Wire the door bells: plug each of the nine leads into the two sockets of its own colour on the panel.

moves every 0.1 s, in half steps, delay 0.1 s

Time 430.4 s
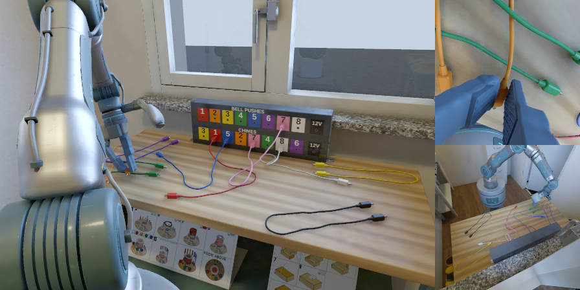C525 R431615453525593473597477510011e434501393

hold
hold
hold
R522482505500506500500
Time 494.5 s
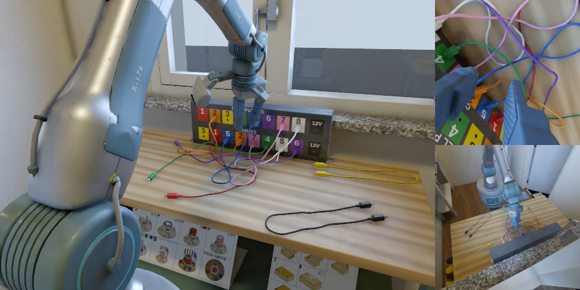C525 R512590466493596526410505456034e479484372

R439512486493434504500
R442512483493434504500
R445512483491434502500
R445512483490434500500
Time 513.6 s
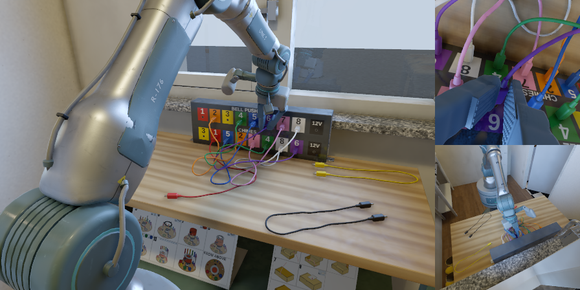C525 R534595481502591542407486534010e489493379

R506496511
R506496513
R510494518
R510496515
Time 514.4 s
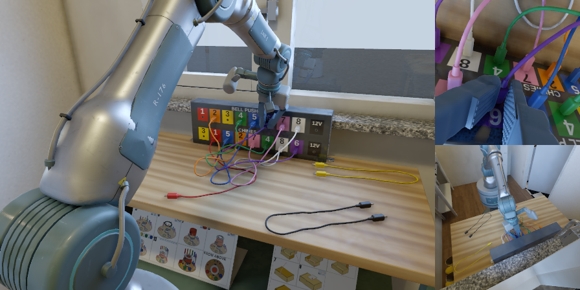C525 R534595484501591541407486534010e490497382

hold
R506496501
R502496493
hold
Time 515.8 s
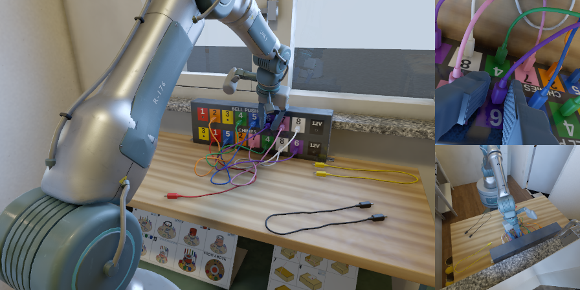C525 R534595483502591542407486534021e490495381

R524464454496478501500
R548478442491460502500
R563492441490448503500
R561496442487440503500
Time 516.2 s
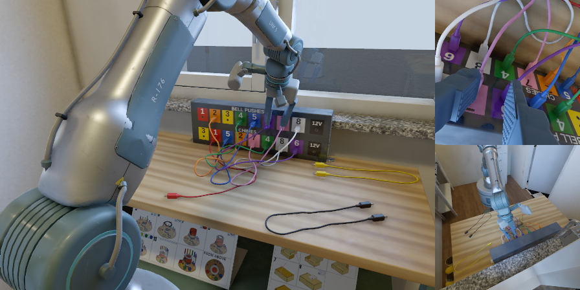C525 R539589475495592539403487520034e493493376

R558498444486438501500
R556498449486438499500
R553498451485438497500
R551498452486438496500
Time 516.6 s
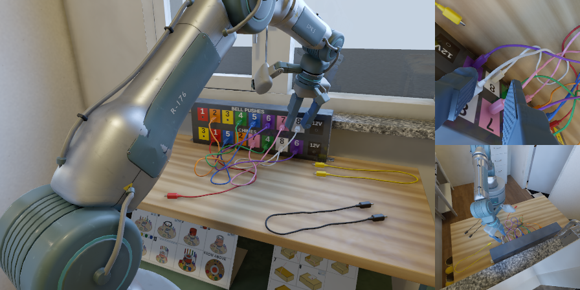C525 R552589464480595525404485478034e505502378

R551502452488438495500
R553504451488438492500
R551510452487438490500
R551518455488438489500
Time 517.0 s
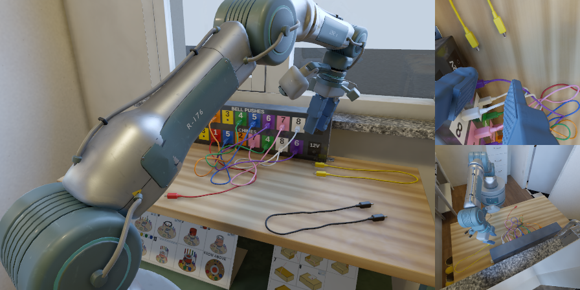C525 R564589454476597505423485438034e514514381

R542540463491438489500
R531560472491440489500
R516574484493446488500
R506576495494454489500
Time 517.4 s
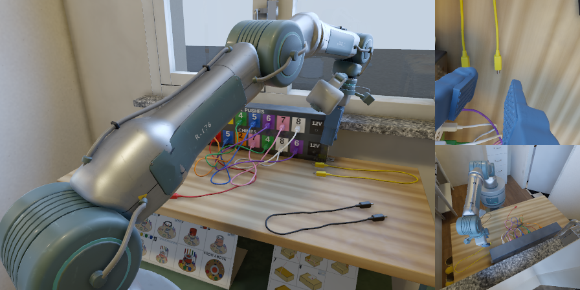C525 R573597446484598489457484411034e517523384

R499566498496470493500
R497554500499486496500
R499530498500496497500
hold
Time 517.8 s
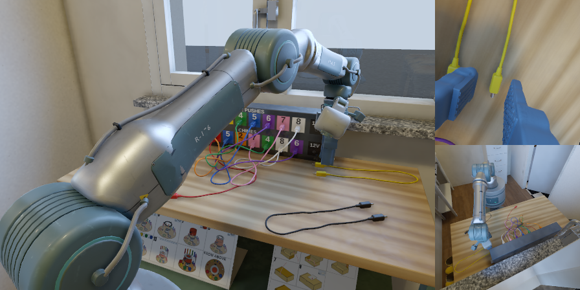C525 R574612446492598484478482404034e516526387

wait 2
R499498498
hold
R497498500
hold
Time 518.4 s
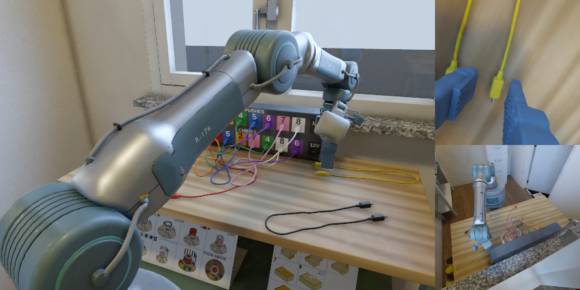C525 R574614446493598484479483404034e516526387

R496498498
hold
hold
hold
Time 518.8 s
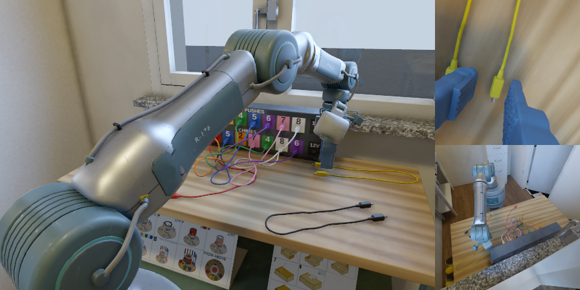C525 R574614446493598484478483404034e516526387

R499514496500498497483
R498530494
R496532495500500497500
R497524497
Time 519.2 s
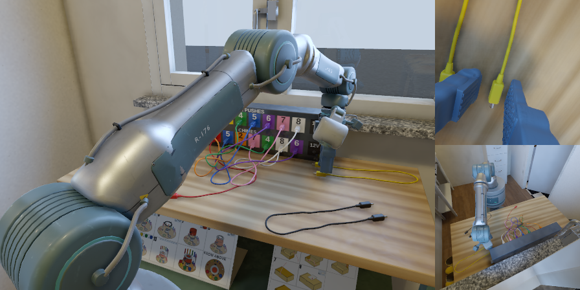C525 R574618445494598484479483404020e516526387

R497516497
R499512498
R499506498
hold
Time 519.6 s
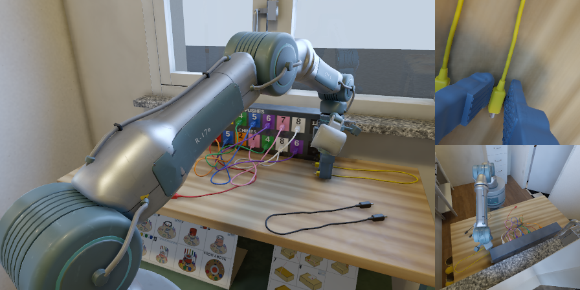C525 R574622445495599484479483404017e516527388

hold
R499502498500500500483
hold
hold
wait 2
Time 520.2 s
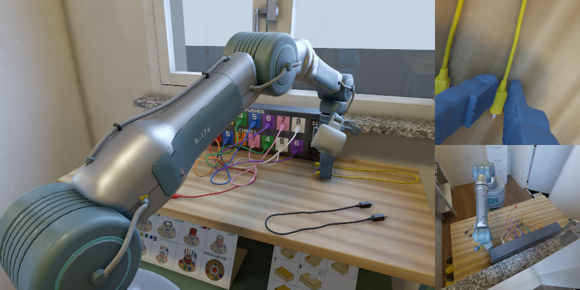C525 R574622445495599484479483404012e516527388

hold
R499500498
R499490498
R499476498
R497460497
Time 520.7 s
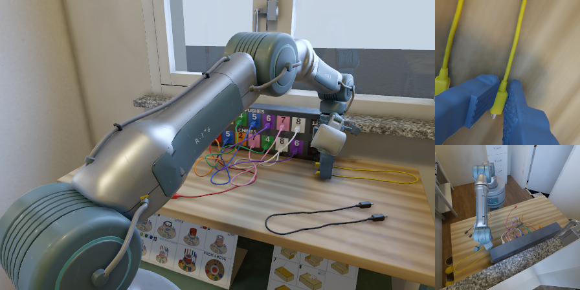C525 R574621445495599484479483404011e516527388

R497454497
R499468498
R499488498
hold
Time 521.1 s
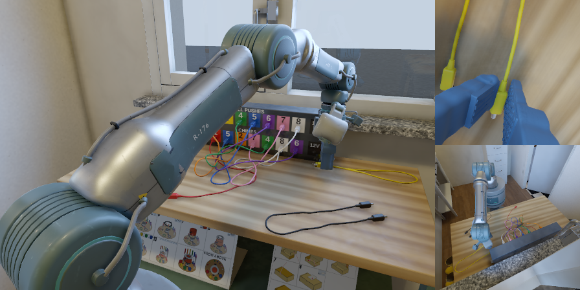C525 R574614445495599484479483404011e515524387

hold
R497466497500502500500
R496434498500508500500
R494404499500520500500
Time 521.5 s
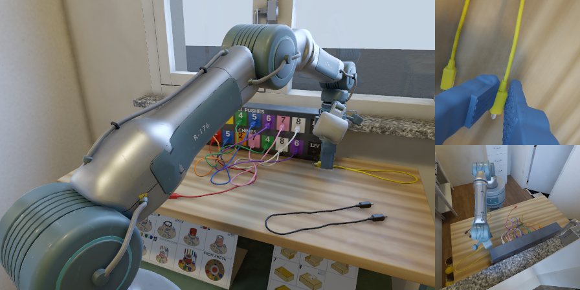C525 R574612445495599484478483404011e515523387

R484396503500532500500
R456406518501544502500
R424428534501552502500
R403458546501556502500
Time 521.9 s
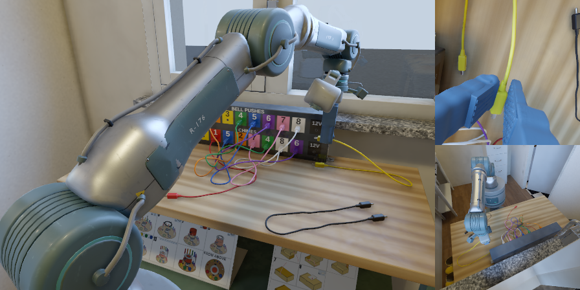C525 R570592447491599486457484411011e512517385

R397480551501560502500
R397494551501562502500
R399498550503562500500
R400498549503562500500
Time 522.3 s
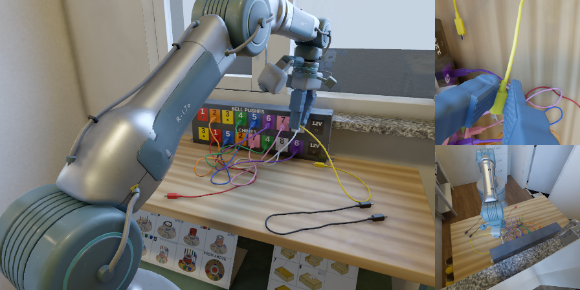C525 R549587458487599491423484438011e503509386

R402496547503562500500
R403496549503562500500
R401496550503562500500
R397496551503560500500
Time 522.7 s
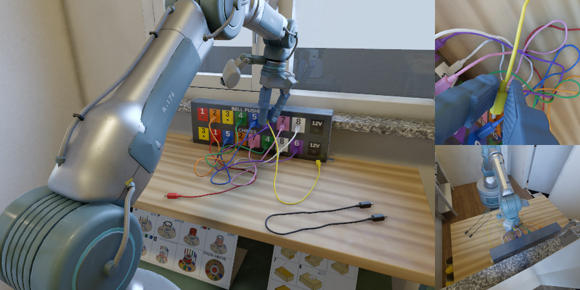C525 R528587469485599499404486478011e492503387

R395498552503558500500
R398502553503554500500
R405510552503548500500
R434528546503538500500
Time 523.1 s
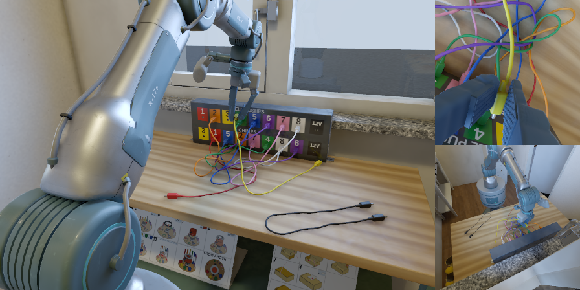C525 R506587480487599506403486520011e481500390

R467544538501526502500
R495540532501514502500
R507526528500506500500
R509508514
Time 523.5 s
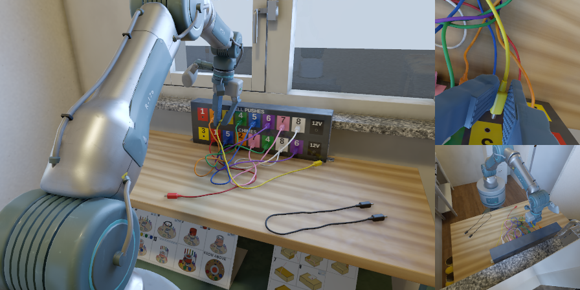C525 R497595490489599509409486539011e477505396

hold
R502496496503500500500
hold
hold
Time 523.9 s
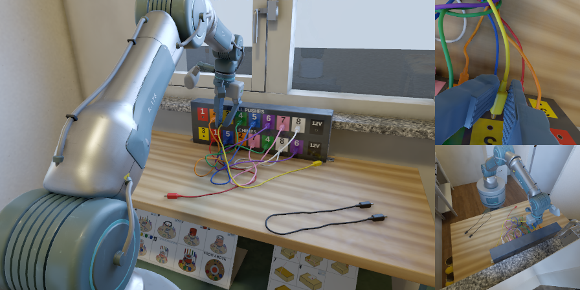C525 R498597492489599509410486540011e478508397

hold
hold
R500494497
hold
hold
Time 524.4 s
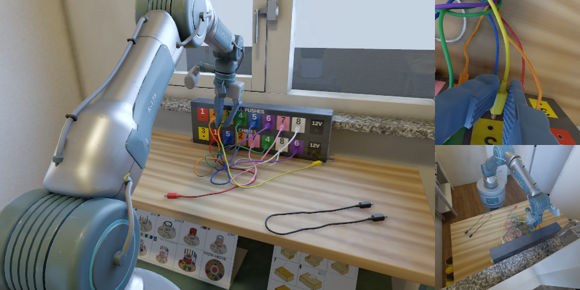C525 R498596492489599509410486540011e478507397

hold
R503498503
R505498509497500500500
R506498511
R505498509500500500500
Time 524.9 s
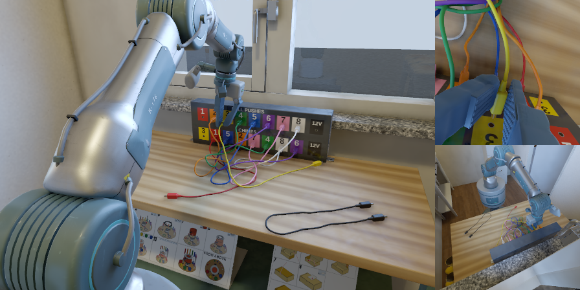C525 R499596493489599509410486540011e479509399

R506496508
R505496506
R505498509
R505496512
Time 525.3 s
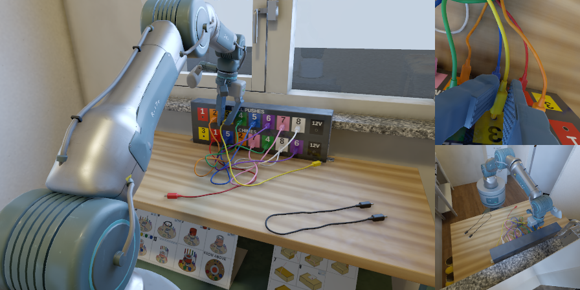C525 R500597495489599508410486540011e479513400

R507496515
R510496515
R511496517
R507496512
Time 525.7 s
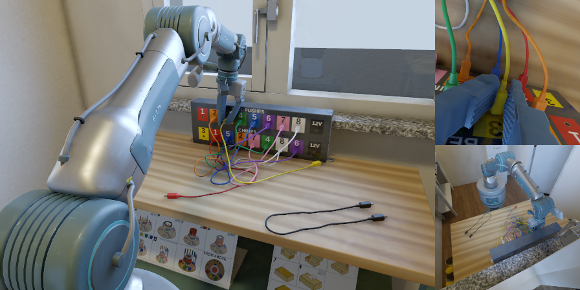C525 R501597497488599507410486541011e480517403

R509496514
hold
hold
R504496505
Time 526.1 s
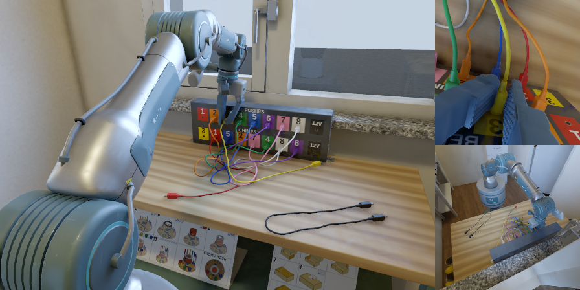C525 R501597497488599507410486540011e480519404

R501496494
hold
R501496494
R501496494
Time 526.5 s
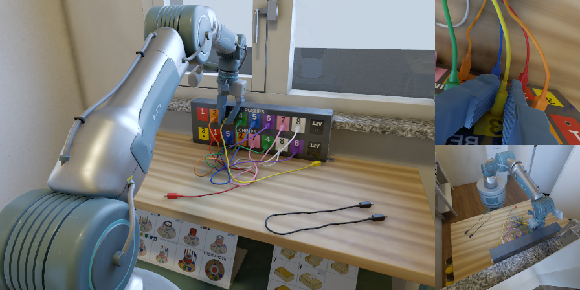C525 R501597497488599508409486540011e480515402

hold
R501496494500502500510
hold
hold
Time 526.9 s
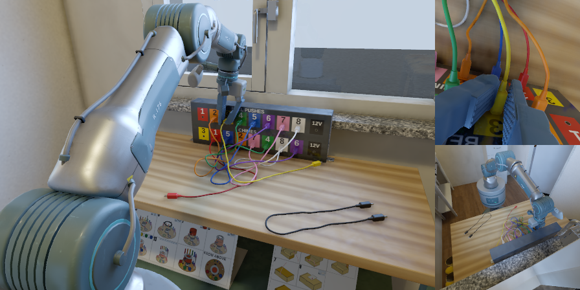C525 R501597497488599508410486540014e480515402

hold
R501494494
R504476489500498500500
R510460481500496497479
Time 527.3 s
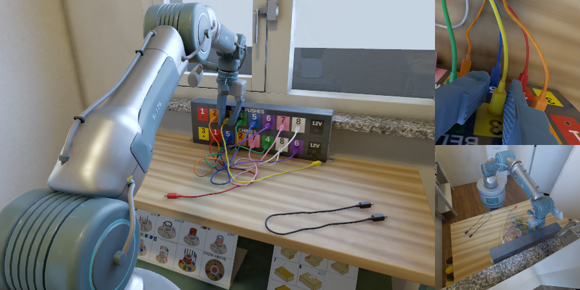C525 R501596497488599508410486541022e480515402

R540460464499482493500
R572474446497466490500
R591488438494452487500
R594492438496442483500
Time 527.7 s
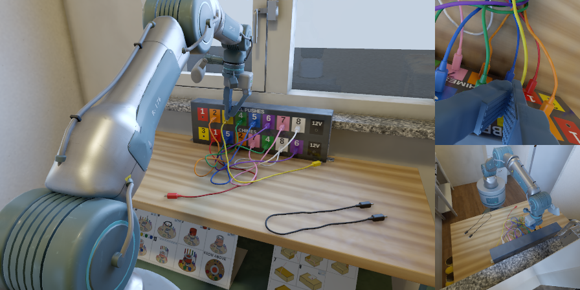C525 R509590490492599506405490528000e482510398

R589494442498438481500
R586494444499438480500
R582494448501440479500
R579494451503440479500
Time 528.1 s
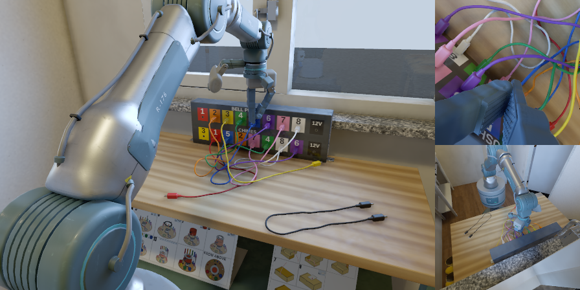C525 R528589479503600503401503484000e487504391

R576494453508438481500
R578496454509438482500
R580498452510438484500
R578506454513438484500
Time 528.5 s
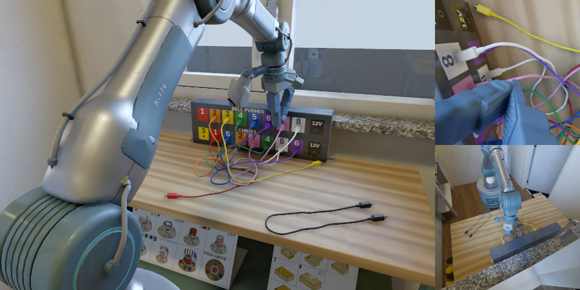C525 R545589469513598512420518443000e490496382

R571532460514440486500
R556558467514442486500
R530580483512448490500
R509584495512458493500
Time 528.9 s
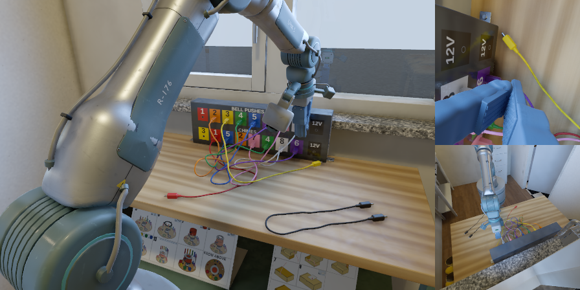C525 R559596461514595528454531417000e497493374

R498576501507474496500
R497556500503486497500
R499530498
hold
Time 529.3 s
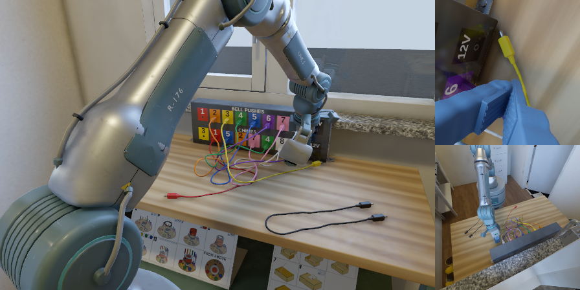C525 R561612460511593536474537411000e502498376

hold
hold
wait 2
R497498500
hold
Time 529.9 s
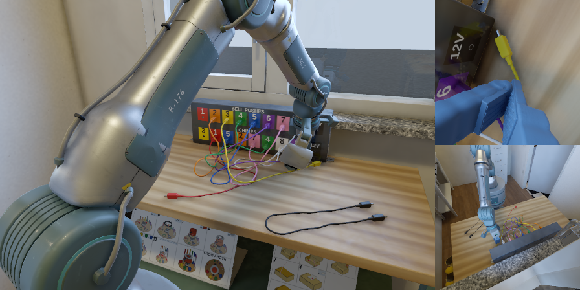C525 R561613460511593536474537411000e503499376

R498498501
hold
hold
hold
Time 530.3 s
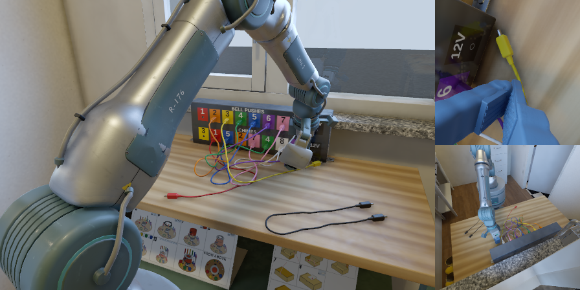C525 R561614460511593536474537411000e503499376

R499508498
R499522498
R499526498
R499522498
R499516498
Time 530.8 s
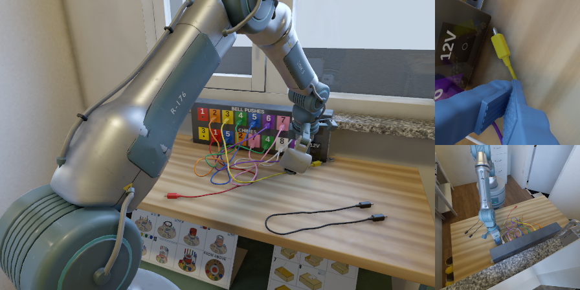C525 R561617460511593536474537411000e504501378

R499512496
R494504484
R489504468
R485502450500500500500
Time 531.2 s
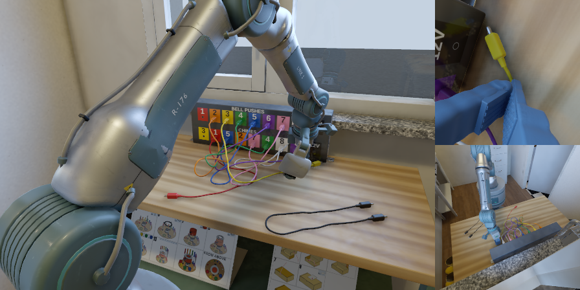C525 R560620460511593536474538411000e504501378

R483504444
R486504452
R489502465
R492492478
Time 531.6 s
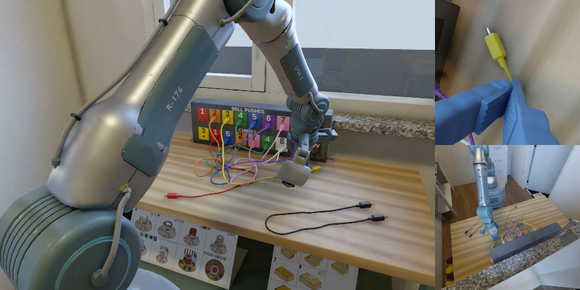C525 R558620450511592537474538411000e502496373

R495478488
R499456496
R499434498
R497414497
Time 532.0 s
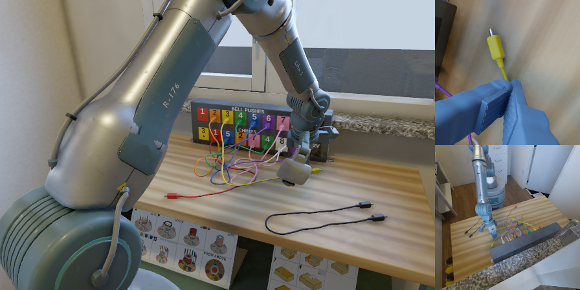C525 R557616448511593536474538411000e501493370

R497406497
R499436498
R500476500
hold
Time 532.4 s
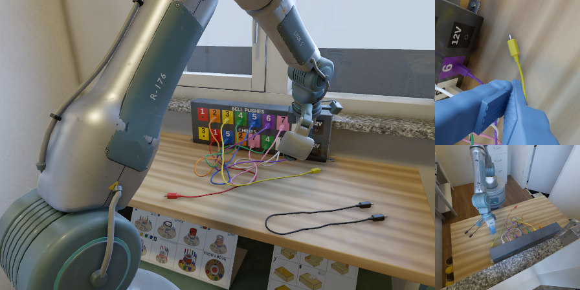C525 R557599447511593536474538411000e496486365

hold
R497476497500502500534
R499456496498506501500
R508452494495522507500
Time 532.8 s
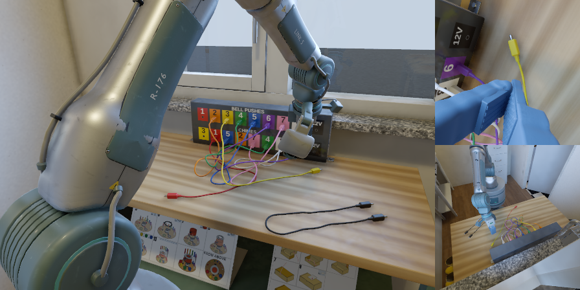C525 R557598448511593536474537411000e495486364

R518464490493540514500
R528476487493552516500
R533482483491558518500
R532486482494560521500
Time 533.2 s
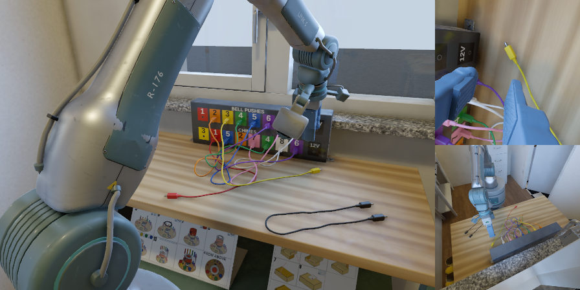C525 R560590446512595529449531420034e495486364

R529488484497562521500
R525490487501562520500
R524492488502560519500
R524492488504560520500
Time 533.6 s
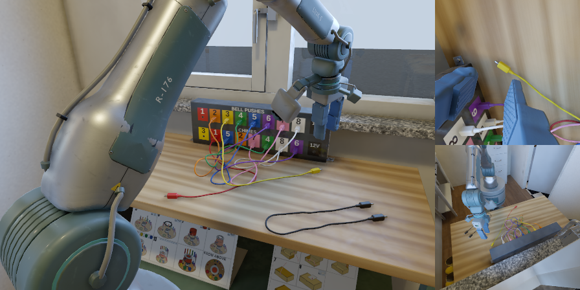C525 R567588443508597522415518450034e499489365

R524492488507560521500
R525490490510560518500
R524490491511560517500
R525492492513560515500
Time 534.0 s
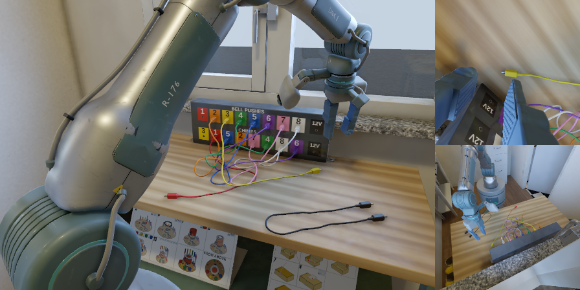C525 R573587441504597523400506493034e504491364

R526494491514560514500
R524492491516560513500
R526490491516560510500
R528490490516560507500
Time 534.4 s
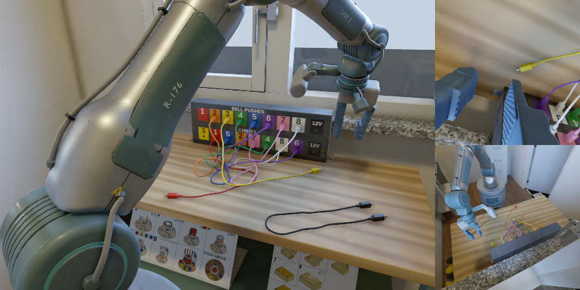C525 R578586439505595531407493537034e506491361

R529490491518560506500
R531490490521560503500
R534490488520560502500
R535488486518558500500
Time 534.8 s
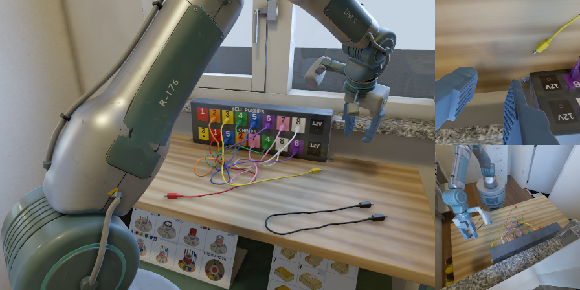C525 R585584437516591538433482572034e504488358

R538488487517554499500
R543488483513542497500
R544488482507526496500
R530490489503512497500
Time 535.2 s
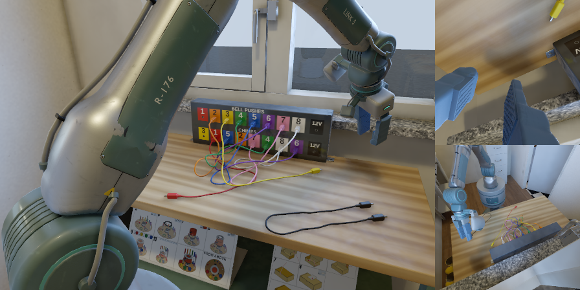C525 R593582434531586540464472589034e503486356

R509496495
hold
hold
hold
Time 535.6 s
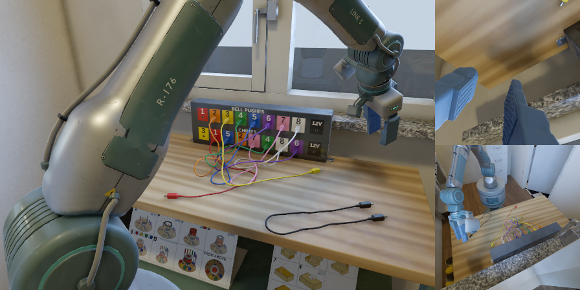C525 R598582433534585539469471590034e505487355

hold
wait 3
B499504500
R497496500 B494514500
B488529500
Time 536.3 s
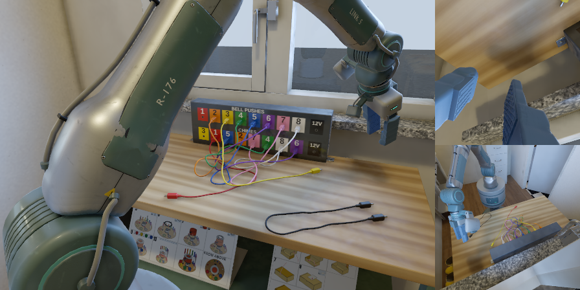C525 R597582433534585539469471590034e504487356

B483542501
B481549501
B480551500
B481548500
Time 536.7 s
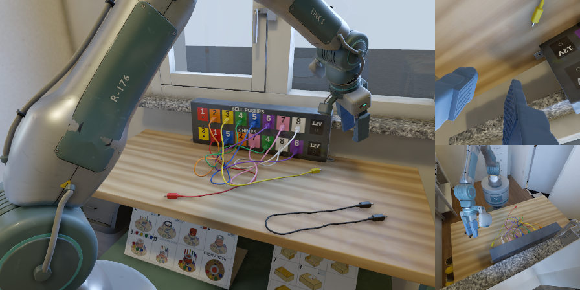C525 R583581438534585540468471590034e488487361

B484540500
B489527501
R502500499 B495512500
hold
